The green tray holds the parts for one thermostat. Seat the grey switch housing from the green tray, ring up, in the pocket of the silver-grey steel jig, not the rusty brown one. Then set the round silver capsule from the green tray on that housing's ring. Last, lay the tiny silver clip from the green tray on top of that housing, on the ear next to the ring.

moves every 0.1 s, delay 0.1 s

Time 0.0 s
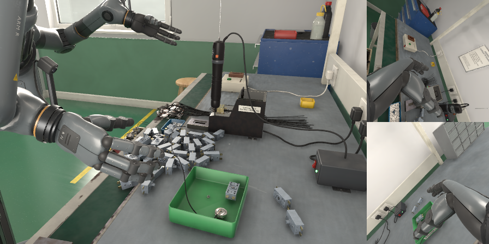C523 R477556363578531555551521416096t517487622i529606624m506607625r482607621e436457378 L483523517577518438448461424096t517513622i529394623m506393625r482393621e364540570

hold
Rm500498500
Rm500481499r501490501
Rm500456486r504458495
Ri500499500m500445464r505437468
Rm500459458r503449449
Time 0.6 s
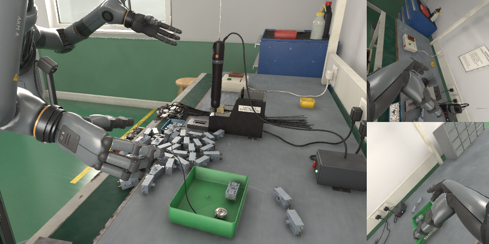C523 R477556363578531555551521416080t517487622i529605624m506562609r486562613e436457378 L483523517577518438448461424096t517513622i529394623m506393625r482393621e364540570

Rm500482469r501478455
Rr500497477
Rm500499494r500500492
Rt502501500i500498501m500500496
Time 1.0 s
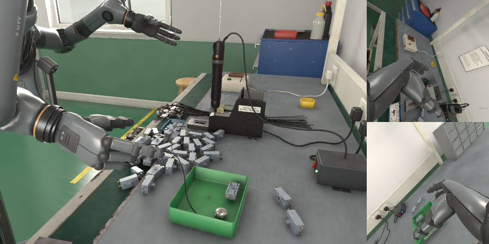C523 R477556363578531555551521416071t517487622i529605624m506544579r487540569e436457378 L483523517577518438448461424096t517513622i529394623m506393625r482393621e364540570

Rt500514502i500495501
Rt498520503i500496501
Rt496529504
Rt497526503i500497500
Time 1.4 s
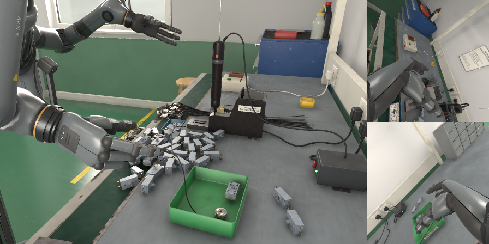C523 R477556363578531555551521416054t516501624i529601625m506544575r487540567e436457378 L483523517577518438448461424096t517513622i529394623m506393625r482393621e364540570

Rt500522501
Rt503521497i500497500
Rt503517497i500497500
Rt502512497
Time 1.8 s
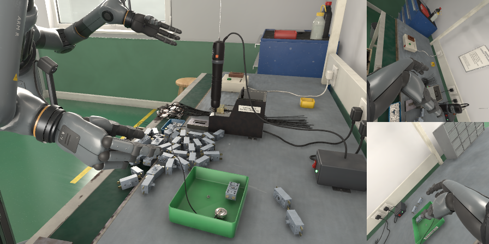C523 R477556363578531555551521416019t516535625i528596625m506544575r487540567e436457378 L483523517577518438448461424096t517513622i529394623m506393625r482393621e364540570

Rt501508497
hold
hold
hold
R500499500 L500499500
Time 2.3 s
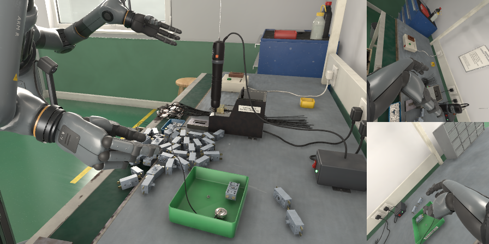C523 R477556363578531555551521416010t518543622i528595625m506544575r487540567e436457378 L483523517577518438448461424096t517513622i529394623m506393625r482393621e364540570

R500495500e500495500 L500495500e500495500
R500488500e500488499 L500488500e500488500
R500480500e500481501 L500480500e500481500
R499475500e499476505 L499475500e501477500
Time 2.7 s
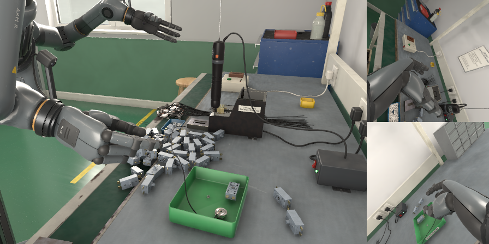C523 R477552363578531555551521416010t518543622i528595625m506544575r487540567e436454378 L484519517577518438448461424096t517513622i529394623m506393625r482393621e364538570

R499474500e498475506 L499473500e501476500
R500477500e499478502 L500477500e501479500
R501479500e500479500 L500479500e500479500
R501480500e500480499 L500480500e500479500
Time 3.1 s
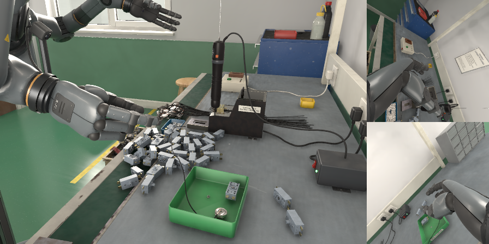C523 R477540363578531555551521416010t518543622i528595625m506544575r487540567e435442380 L483507517577518438448461424096t517513622i529394623m506393625r482393621e365526570

R500481500e500481499 L500481500e500480500
R499481500e500481499 L500481500e500481500
R499482500e501482497 L500482500e499481500
R500487500e503486491 L500488500e498484499
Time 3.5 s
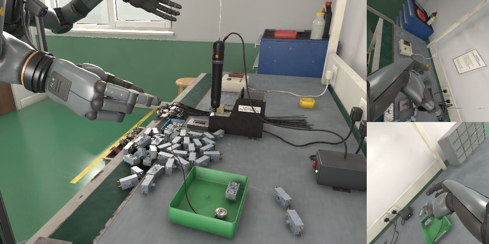C523 R476532363578531555551521416010t518543622i528595625m506544575r487540567e435434380 L483499517577518438448461424096t517513622i529394623m506393625r482393621e365517570

L500495500
hold
hold
hold
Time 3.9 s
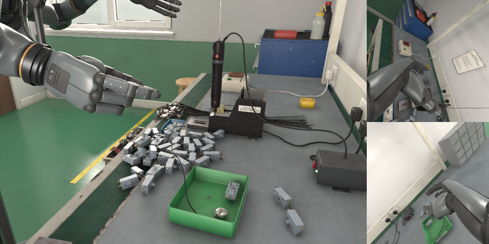C523 R477531362578531555551521417010t518543622i528595625m506544575r487540567e436432377 L483498517577518438448461424096t517513622i529394623m506393625r482393621e364515570

hold
hold
R500499499499499500500
R501497498496497499500
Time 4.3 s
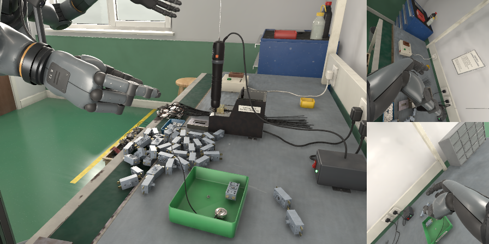C523 R477531362577531555551520417010t518543622i528595625m506544575r487540567e436432378 L483498517577518438448461424096t517513622i529394623m506393625r482393621e364515570

R502493498492494499500 L500500500
R502490497488492499500
R503487496484489498500e506498515
R503485497481485497500e509499517
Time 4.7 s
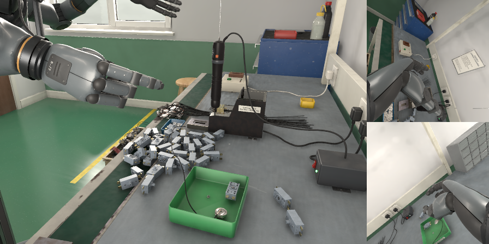C523 R477527361571539558561505421010t518543622i528595625m506544575r487540567e437431382 L483498517577518438448461424096t517513622i529394623m506393625r482393621e364515570

R504483497478482497500e509499520
R504481498474479498500e510499523
R503479499471476498500e511500526
R501478501469473498500e513503529
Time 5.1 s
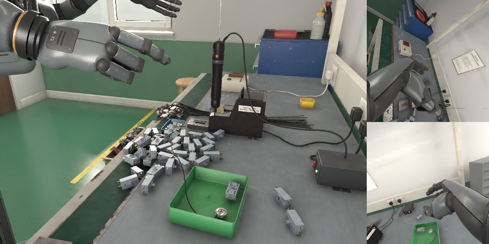C523 R478520360555560559582477447010t518543622i528595625m506544575r487540567e441431392 L483498517577518438448461424096t517513622i529394623m506393625r482393621e364515570

R500478503468469499500e515506532
R499478504466466501500e517509535
R498479504467465503500e518513537
R496480504470466506500e519519537
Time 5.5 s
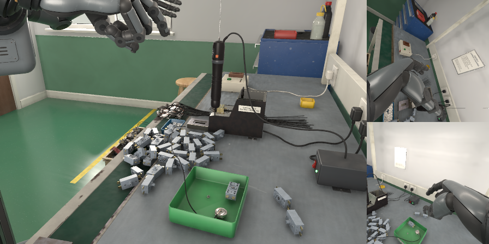C523 R477512361528586542594466506010t517543622i528595625m506544575r487540567e449435407 L483498517577518438448461424096t517513622i529394623m506393625r482393621e364515570

R494482503473469509500e521524535
R494485500478476512500e522527531
R494487496482485515500e523531525
R493490491486496517500e524536520
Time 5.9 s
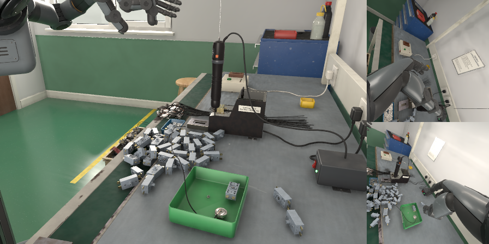C523 R473506360501599515587492548010t517543622i528595625m506544575r487540567e458446421 L483498517577518438448461424096t517513622i529394623m506393625r482393621e364515570

R493492487489507517500e524539513
R493493483490517515500e523540507
R493492480490526513500e522542503
R493491479489531511500e521545499
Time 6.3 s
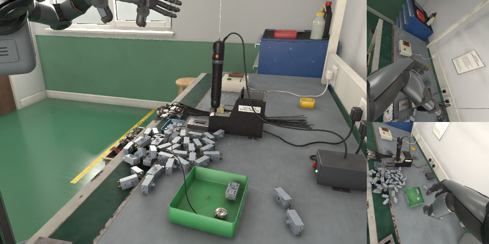C523 R469502353479598502594520526010t517543622i528595625m506544575r487540567e468464425 L483498517577518438448461424096t517513622i529394623m506393625r482393621e364515570

R494489480488534508500e520550496
R497487481486534505500e517551493
R500486484484533503500e513553491
R503485487483532501500e509552488
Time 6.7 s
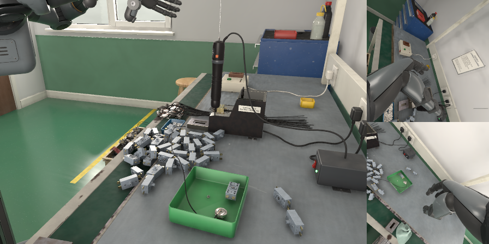C523 R467497344469595495592529473010t517543622i528595625m506544575r487540567e475485422 L483498517577518438448461424096t517513622i529394623m506393625r482393621e364515570

R507485490483530499500e506555486
R511485494481528497500e502556484
R514487497480525496500e497555483
R518490501479522494500e493554481
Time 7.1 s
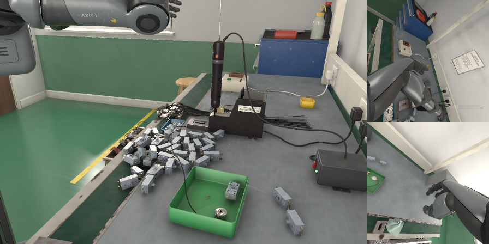C523 R471490341467593483572513432010t517543622i528595625m506544575r487540567e476509415 L483498517577518438448461424096t517513622i529394623m506393625r482393621e364516570

R522493504479519492500e488555478
R525499507479515492500e484553476
R527503509480511491500e480549474
R529507510481505490500e476546470
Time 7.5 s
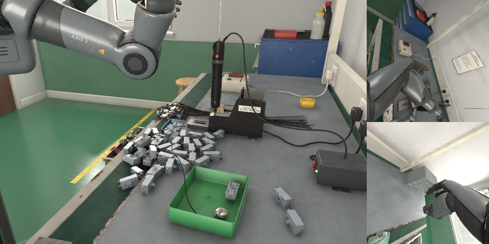C523 R482489343471587461554481418010t517543622i528595625m506544575r487540567e469531405 L483498517577518438448461424096t517513622i529394623m506393625r482393621e364515570

R530507511481499489500e474540465
R531507512483491490500e472534459
R533507516485482492500e471525452
R534507522486475496500e470516447
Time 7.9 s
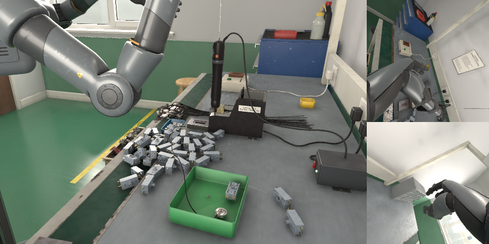C523 R497491347489577437558454433010t517543622i528595625m506544575r487540567e457546387 L483498517576518438448461424096t517513622i529394623m506393625r482393621e364515570

R532509529488471502500e473506449
R528514537490469508500e476498452
R524522544492469512500e478492456
R520532550493469515500e480487459
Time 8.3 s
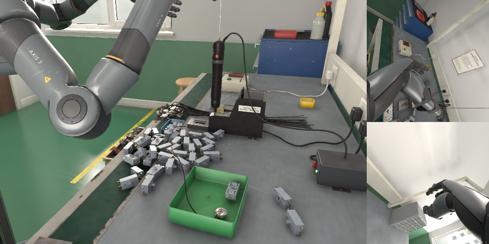C523 R510498362512565425584453472010t517543622i528595625m506544575r487540567e446546366 L483498517576518438448461424096t517513622i529394623m506393625r482393621e364515570

R515545555495471517500e483483462
R509559558499475519500e487478466
R503568555503482517500e492475472
R498568545506490513500e497476479
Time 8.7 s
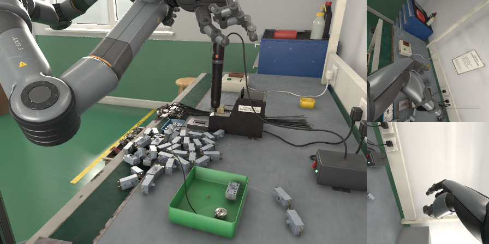C523 R515522386521567429597477506010t517543622i528595625m506544575r487540567e441537352 L483498517577518438448461424096t517513622i529394623m506393625r482393621e364515570

R496561533509497508500e501479486
R497552523510502504500e504481491
R498544515509505501500e505483494
R497540508509507499500e504484495
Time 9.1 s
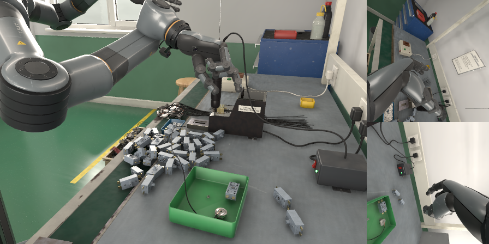C523 R513546397515576437599484503010t517543622i528595625m506544575r487540567e442529347 L483498517577518438448461424096t517513622i529394623m506393625r482393621e364515570

R497538502508509498500e504484495
R496534498507509498500e504484496
R496531495506509498500e503486497
R495529492505509498500e502488497
